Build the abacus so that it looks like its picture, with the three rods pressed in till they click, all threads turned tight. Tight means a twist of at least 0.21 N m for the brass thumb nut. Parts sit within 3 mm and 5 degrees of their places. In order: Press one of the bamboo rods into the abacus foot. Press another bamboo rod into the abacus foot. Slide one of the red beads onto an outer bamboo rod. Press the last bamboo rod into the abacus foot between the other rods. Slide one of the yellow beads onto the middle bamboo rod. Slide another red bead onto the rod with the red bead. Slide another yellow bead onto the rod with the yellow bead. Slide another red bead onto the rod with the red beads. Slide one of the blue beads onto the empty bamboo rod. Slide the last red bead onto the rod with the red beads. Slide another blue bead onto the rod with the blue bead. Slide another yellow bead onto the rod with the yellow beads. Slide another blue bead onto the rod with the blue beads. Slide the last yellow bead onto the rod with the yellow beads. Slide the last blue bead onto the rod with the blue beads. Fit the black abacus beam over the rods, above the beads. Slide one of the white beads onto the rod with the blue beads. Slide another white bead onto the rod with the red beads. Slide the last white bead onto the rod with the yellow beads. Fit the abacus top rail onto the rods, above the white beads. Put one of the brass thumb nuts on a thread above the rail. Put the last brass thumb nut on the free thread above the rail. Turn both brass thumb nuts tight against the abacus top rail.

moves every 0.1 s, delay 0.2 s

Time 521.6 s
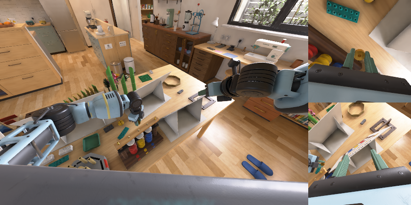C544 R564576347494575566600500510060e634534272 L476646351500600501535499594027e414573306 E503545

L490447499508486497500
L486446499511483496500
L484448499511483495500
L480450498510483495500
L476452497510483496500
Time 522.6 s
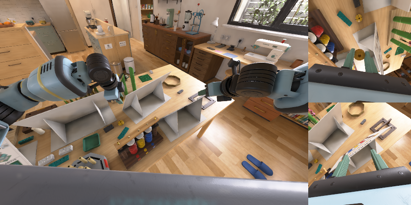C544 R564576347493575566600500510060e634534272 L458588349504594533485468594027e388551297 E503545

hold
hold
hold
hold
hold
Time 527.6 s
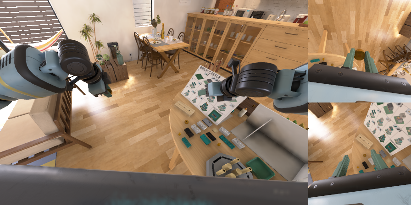C544 R564576347494575566600500510060e634534272 L450577347502591542470461587027e381547291 E503545

B503504531
B502502518
hold
hold
hold
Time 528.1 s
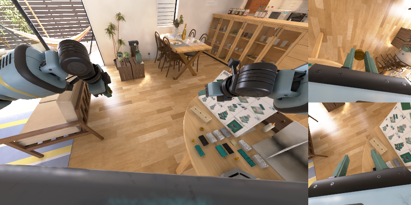C544 R564576347494575566600500510060e634534272 L450577347502591542470461587027e381547291 E503545

hold
hold
R507523501493506502490
R515545502487512503500
R518555502484513503500
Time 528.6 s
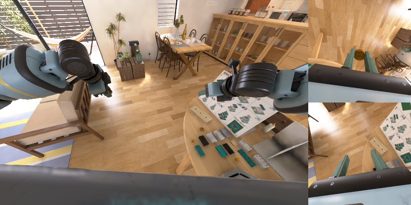C544 R564576347494575566600500510060e634534272 L450577347502591542470461587027e381546291 E503545

R517553502484513504500
R516554501484514504500
R516553501484514503500e491514512
R516553501484514503500e490514512
R516553502484514504500e489517512
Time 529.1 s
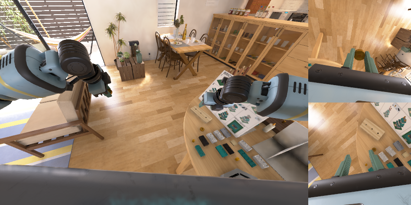C544 R573603348501590544599506485050e631542277 L450577347502591542470461587027e381546291 E503545

R516553501484514504500e488520513
R515552501484513504500e486522514
R515552501485513504500e483524514
R514547501486513503500
R509529500491508502500
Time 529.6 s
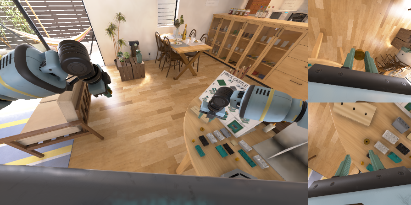C544 R581632348502599514591504459050e625552284 L450577347502591542470461587027e381547291 E503545

R502511499
R500499501
R500499500
hold
hold
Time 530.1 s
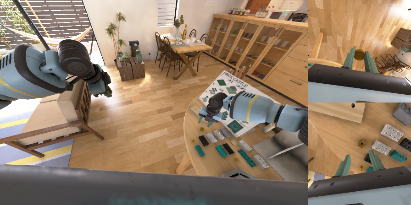C544 R585645349500600500585500448050e620559287 L450577347502591542470461587027e381546291 E503545

R505515502
R509530502
R509535501
R506530502500501499500
R503526501
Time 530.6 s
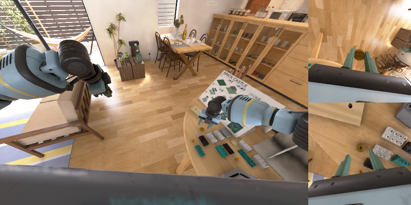C544 R588654349500600500585500448050e618563288 L450577347502591542470461587027e381547291 E503545

R501522500500500500500
R500512500
hold
R500500500
R500500500500500500460
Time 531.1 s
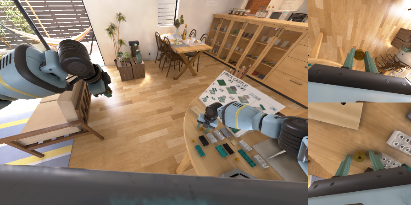C544 R589664349500600500585500448050e614570289 L450577347502591542470461587027e381547291 E503545

R500500500500500500460
R500500500500500500460
R500500500500500500464
hold
hold
hold
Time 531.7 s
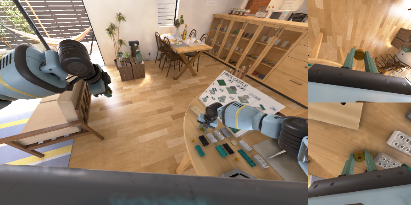C544 R589664349500600500585500448028e614570289 L450577347502591542470461587027e381547291 E503545

hold
R500478500e509484499
R499456499501500500500e517472497
R495445498503497499500
R490448495505493498500
R487450495507491497500
R486450495508491497500
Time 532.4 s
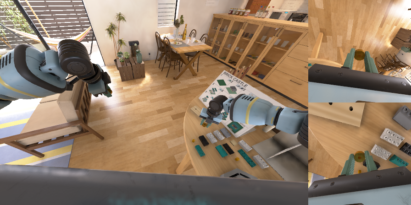C544 R587647349501600503587501451028e620561287 L450576347502591542470461587027e381546291 E503545

R485449495508490498500e512475491
R485449495508490498500e510475492
R485450495508490498500e508477493
R485450495508491497500
R485449495508491497500
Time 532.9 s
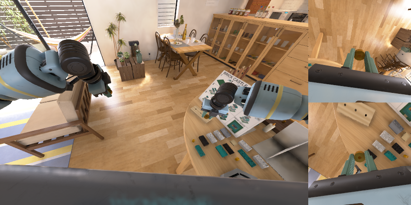C544 R579619346504598519594503467028e627547282 L450577347502591542470461587027e381546291 E503545

R485450494507490498500
R484450494507490498500
R484450495508491497500
R484450495508491497500e499478497
R485453495507491498500e498477497
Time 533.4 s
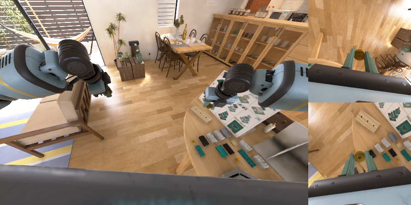C544 R571592343504594534599502485028e630537278 L450576347502591542470461587027e381546291 E503545

R491470496505494499500e498486498
R497491498
R501499501500500500500
hold
B499500499
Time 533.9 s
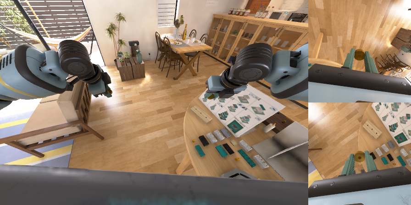C544 R566576341502590543600500495028e630529277 L450577347502591542470461587027e381547291 E503545

B493497495
B482493487
B469488479
B458484471
R501498495 B449481465
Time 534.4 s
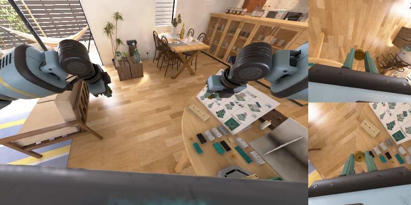C545 R566577341503591542600499495028e629529278 L450577347502591541469461587027e380546291 E503545

B444479460
B442479459
B443479460
B447481463
B455483468
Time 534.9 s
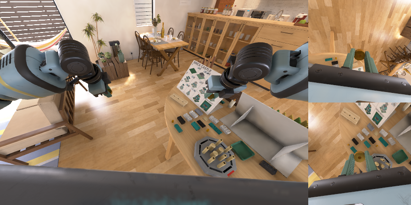C544 R566576341502591542600500495028e627529282 L449576347502591542470461587027e378546293 E503545

B465487475
B477491483
B489496492
B497497496
B497495494
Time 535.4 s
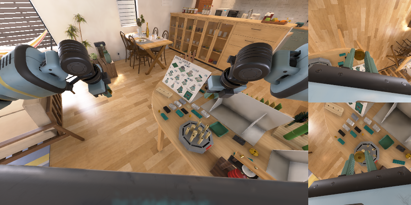C544 R566576341502590543600500495028e629529278 L449576347502591542470460587027e380547292 E503545

B493489487
B489484481
B485479475
B482475470
B479471465
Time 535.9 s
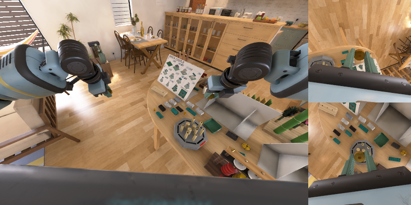C544 R566576341502591542600500495028e628529279 L450576347502591542470461587027e379547291 E503545

B477469462
B476467459
B475465457
B474464456
B473464455
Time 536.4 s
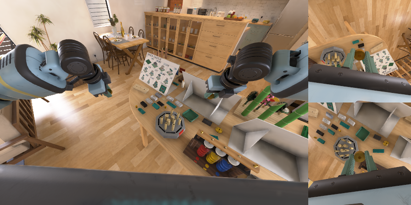C544 R566576341502591542600500495028e627529281 L450577347502591542470461587027e378547291 E503545

B473464455
B474465456
B476467459
B478469462
B480472466
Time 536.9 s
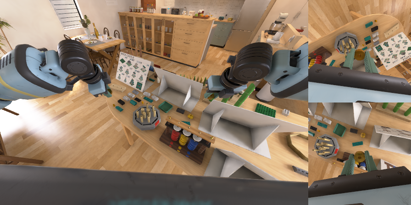C544 R566576341502591542600500495028e627529281 L449576347502591542470461587027e378547291 E503545

B482476469
B486480474
B489483480
B492488486
B495493492
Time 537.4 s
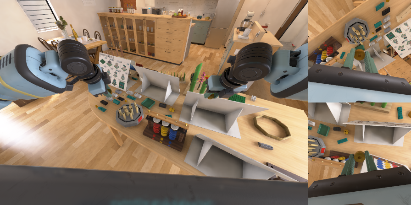C544 R566576341502590543600500495028e628529279 L449576347502591542470460587027e379547292 E503545

hold
hold
hold
hold
hold
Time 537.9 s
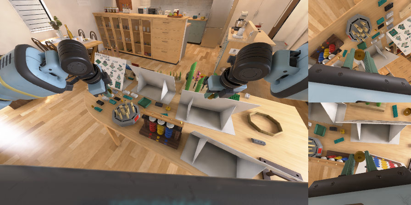C544 R566576341502591542600500495028e630529277 L450577347502591542470461587027e381546291 E503545

hold
hold
hold
R486515491494505501500 L516511504495491498500
R471529482488510503500 L532523507491482497500
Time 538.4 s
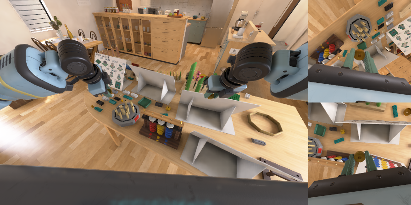C544 R566576341502591542600500495028e630529277 L450577347502591542470461587027e381546291 E503545

R465537479486511503500 L540529509489479496500
R465535479486511504500 L539527510489479496500
R464534477485511504500 L539527508489479496500
R464534477485511503500e473512524 L540526507490479496500
R465534478486512503500 L540527508490478496500
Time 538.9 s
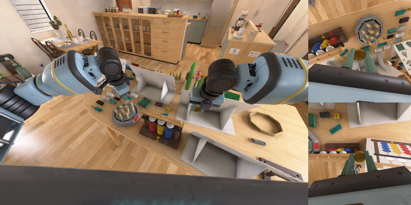C544 R551592331503598521597502477028e620533288 L467589351497597525440478577027e397551303 E503545

R467531480487511503500 L539527509490479496500
R479519487492507503500 L540526508489479495500
R493506495497502501500 L538524507490480495500e541509507
R500500499 L524514504495488497500
L508505501499496499500
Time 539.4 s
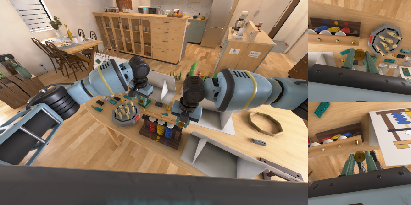C544 R536606322500600500592500461028e608541298 L488603355499600503413498550027e422559312 E503545

hold
hold
hold
hold
hold
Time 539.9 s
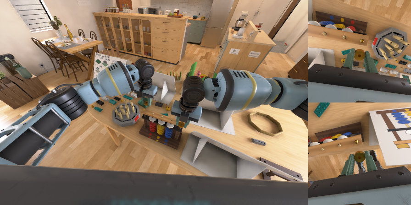C544 R536606322501600500592499461028e607541298 L492606356500600500410500543027e428560313 E503545

R501499500
hold
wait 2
R504504515 L494505489
R508508527 L488509478
R506506520 L490507483
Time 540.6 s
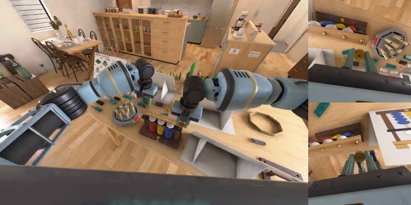C544 R536606322500600500592500461028e607541298 L492606356500600500410500544027e428560313 E503545

R502502508 L496502494
R500502501 L500501499
R500504500 L501504500
R500504500 L501505501
R499504500 L500504500
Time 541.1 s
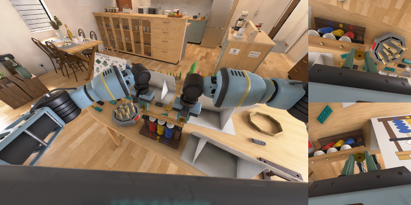C544 R538609330501600500592500461028e607543298 L489608350500600500410500543027e422563311 E503545

hold
R500501500500500501500 L500502500
hold
hold
hold
